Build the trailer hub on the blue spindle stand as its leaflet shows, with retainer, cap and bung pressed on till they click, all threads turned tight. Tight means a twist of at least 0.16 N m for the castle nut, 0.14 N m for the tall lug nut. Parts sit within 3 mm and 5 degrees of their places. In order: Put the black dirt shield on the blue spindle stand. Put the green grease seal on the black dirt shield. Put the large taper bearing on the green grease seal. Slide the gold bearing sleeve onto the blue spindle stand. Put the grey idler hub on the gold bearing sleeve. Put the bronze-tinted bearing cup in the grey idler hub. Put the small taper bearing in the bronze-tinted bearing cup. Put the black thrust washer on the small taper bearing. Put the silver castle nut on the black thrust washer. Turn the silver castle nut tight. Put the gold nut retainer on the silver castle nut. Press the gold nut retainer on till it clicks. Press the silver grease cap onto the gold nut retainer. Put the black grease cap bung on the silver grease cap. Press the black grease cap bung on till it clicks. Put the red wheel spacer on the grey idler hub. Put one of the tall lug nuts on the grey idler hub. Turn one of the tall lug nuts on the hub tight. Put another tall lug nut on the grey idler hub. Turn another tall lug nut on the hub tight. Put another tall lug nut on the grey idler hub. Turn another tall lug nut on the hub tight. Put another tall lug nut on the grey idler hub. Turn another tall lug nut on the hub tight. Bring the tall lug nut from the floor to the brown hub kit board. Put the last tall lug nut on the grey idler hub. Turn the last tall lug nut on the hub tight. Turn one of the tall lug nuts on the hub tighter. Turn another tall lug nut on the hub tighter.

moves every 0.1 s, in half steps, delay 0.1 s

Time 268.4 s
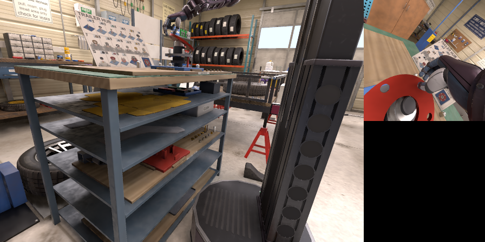C518 R483465483473596499404473494013t513527605i520552605m505552605r492534555l482533550e564406528

Rt500506500i500495500m500495500
Rt500500499i499495500m500495500
Ri500495500m500495500
Rt500504499i500497500m500499499
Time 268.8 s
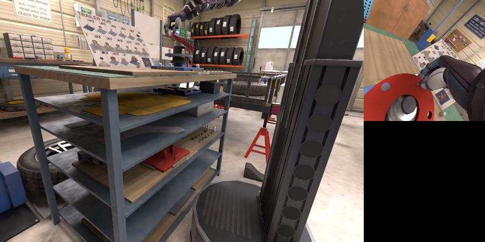C518 R484465483473596499404473494004t513530605i520547606m505547606r492534555l482533550e564406528

Rt500512497i499498499m500498498r500500499
Rt501517495i498496498m500496497r500500497l501500498
Rt502518493i498494496m499493496
Rt501517494
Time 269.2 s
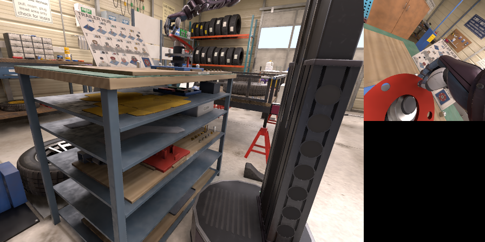C518 R484465483473596499404473494002t513532605i520546606m506546605r492534554l482533549e564406528

Ri498493497r500500498l501500498
Rr500500498
Rr500500498l500500498
hold
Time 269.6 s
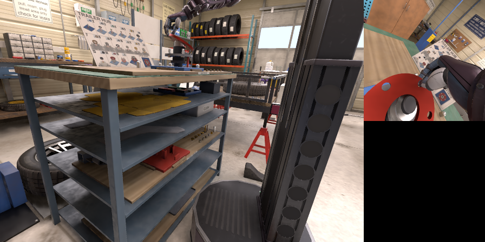C518 R484465483473596499404473494001t512532605i519546605m505546605r492534551l483533546e564406528

Rr500500498l500500498
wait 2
Rr500501498l500501499
R500496498
hold
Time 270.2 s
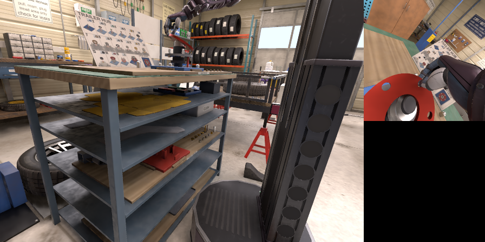C518 R484465483473596499404473494001t512532605i519546605m504546605r492534548l482533544e564406528

hold
hold
R495498495500500498500r499501499l500501499
R489498496501500494500
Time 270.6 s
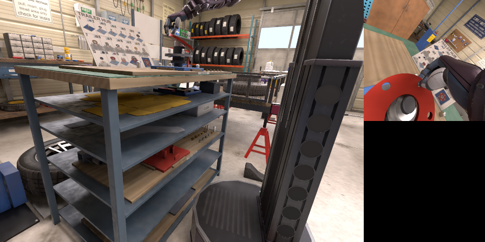C518 R483465483474596499404474494001t512532605i519546605m504546605r492535547l482534543e564406528

R485506495502500490500
R486514497501500486500
R488520497501500484500
R490522498501500484500
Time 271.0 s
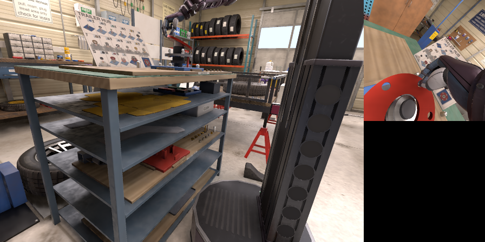C518 R481467483480598499402480494001t512532605i519546605m504546605r491535547l482535543e560405527

R491522496501500484500
R493522496501500484500
R493522496501500484500e470490489
R493522496501500484500e470488489
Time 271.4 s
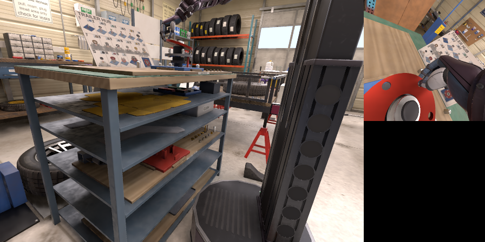C518 R480472482491600500401491494001t513532605i519546605m504546605r491535547l482535543e555404525

R495522497501500484500
R495522497501500484500
R495522497501500484500
R496522499501502484500
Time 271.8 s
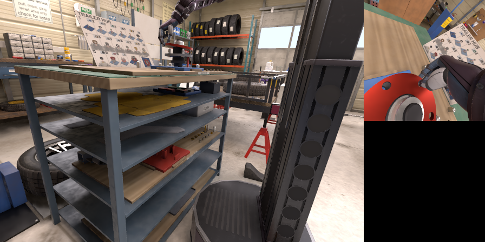C518 R479476482501600500400501494001t513532605i519546605m504546605r491535547l482535543e549403523

R497514505500512490500
R499506512501522496500
R501500516502530500500
R502498517502532500500
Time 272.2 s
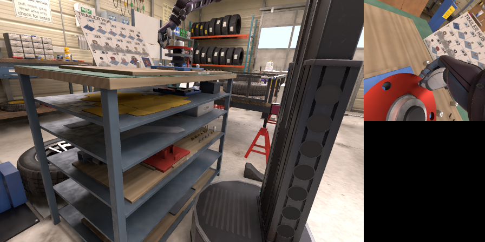C518 R479479484507600500400507503001t513532605i519546605m504546605r491535547l482535543e546403521

R502498517500532500500
R502498517500532500500t500515494m500493497r500501500
R504498517500532500500
R505498515502532500500e500500500
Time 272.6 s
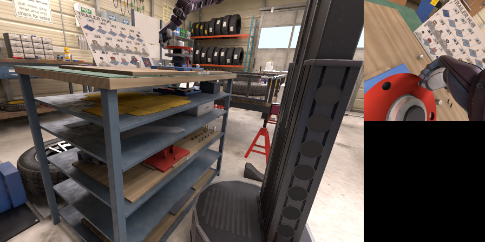C518 R479479488507600498403508524001t512532605i519546605m505546605r491535547l482535543e547405521

R507498516502532502500
R507498516500530500500
R509498516500532500500
R509498514500530500500
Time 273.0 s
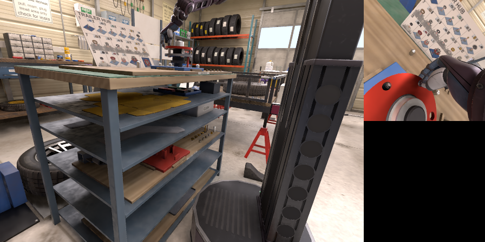C518 R480479491507600497410507543001t512532605i519546605m505546605r491536547l482535543e547406521

R507498508502520500500
hold
R500498498
R498498498500500500500
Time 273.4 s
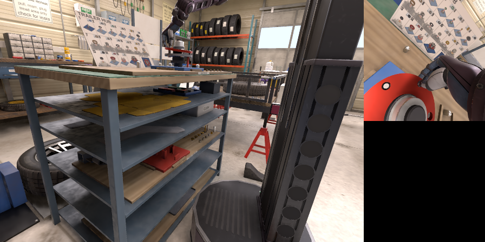C518 R481479493506600497416507554001t512532605i519546605m505545605r491536547l482535543e547407521

hold
Rt500508498i500497499m500497499
Rt500501500i500501500m500500501
Rt500498500i500502500m500502500
R500498498t500497499i500505500m500504499
Rt500497499m500505499
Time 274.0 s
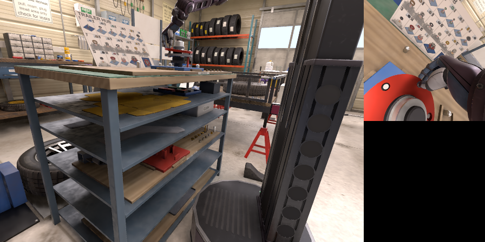C518 R481479493506600497416507554005t512529605i519547605m505546606r491536547l482535543e547407521

Rr500498502l500498502
Rr500498505l500498505
Rr500498505l500499503
R500488498r500500503l501500502
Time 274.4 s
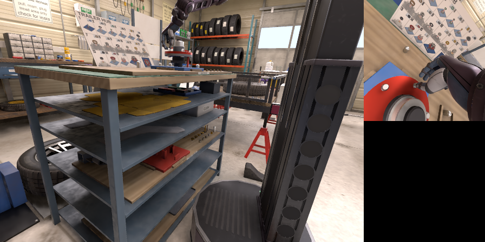C518 R481479493506600497416507554012t512527604i519551605m505551605r491534550l482533546e547407521

R500466498i501501500r500500502l501500501
R500460498r500500502
R503474497l500500501
Rr500500502l500500501
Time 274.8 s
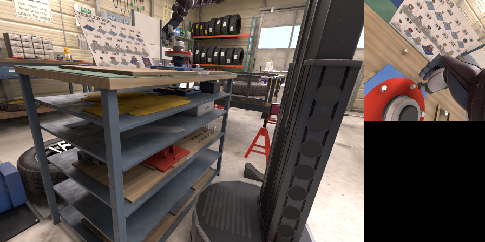C518 R481474493506600497416507553012t512527604i520552605m505551605r492533553l482533547e548405522

Rl500500501
R500498498l500500501
R498500498t500494500i500506500m501507500r500500501l500500501
R480506496500498502500t500491500i500509500m501510500l500500501
R457516493502494502500e467506481
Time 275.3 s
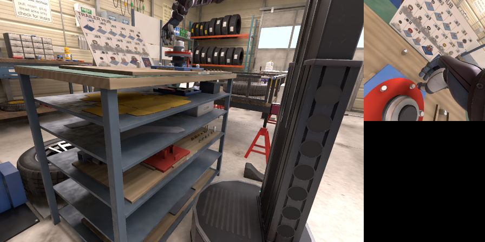C518 R481474493506600497416507554015t512525604i520553605m505553605r492533555l482533549e548404522

R430528491502490502500m500504500l501500501e451512469
R414534490503488505500e441518459
R408540488503488505500e443526453
R406538488503488507500e440528446
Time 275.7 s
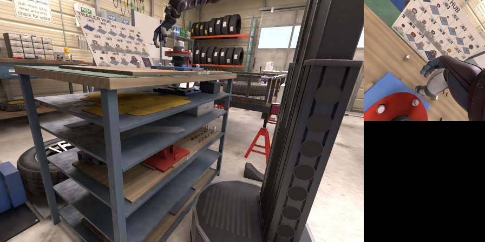C518 R470478492505600498413506549030t512518604i520561605m506561605r492533556l482533550e540406517

R408538488503488507500e441530440
R410536489503488507500e443530434
R426530492503490507500
R444522492501492504500
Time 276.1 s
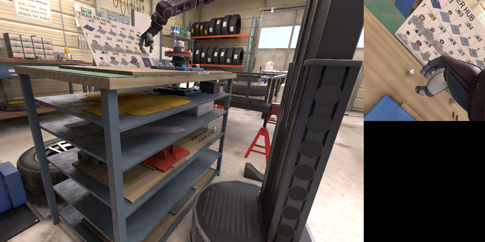C518 R452486490502600499409502542031t512518604i520561605m505561605r492533556l482533550e529412506

R470510496
R488504497
hold
hold
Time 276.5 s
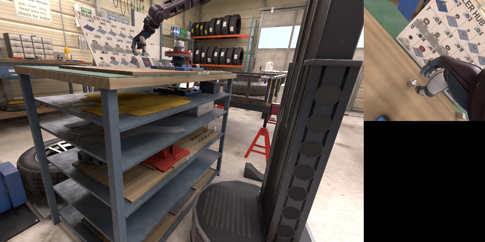C518 R444489490501600499408501539031t512518604i520561605m505561605r492533556l482533550e524414499

hold
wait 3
R502500498
hold
hold
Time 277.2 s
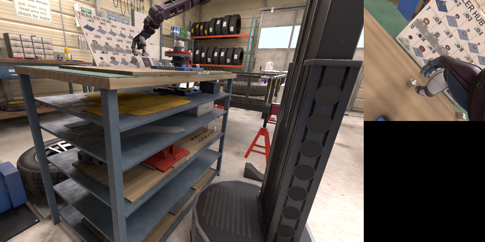C518 R444489490500600500408500539031t512518604i520561605m505561605r492533556l482533550e524415499

hold
R497520497502498500500
R493542496
R495556497
R498552498
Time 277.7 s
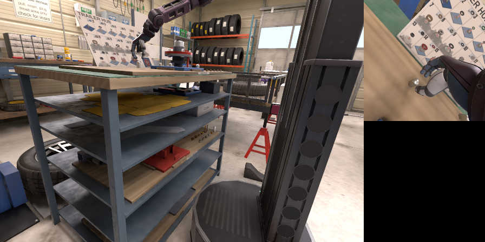C518 R443494490500600500408500538031t512518604i520561605m505561605r492533556l482533550e523417497

R500534498
R501514496
hold
Rt500505500i500495500m500495500
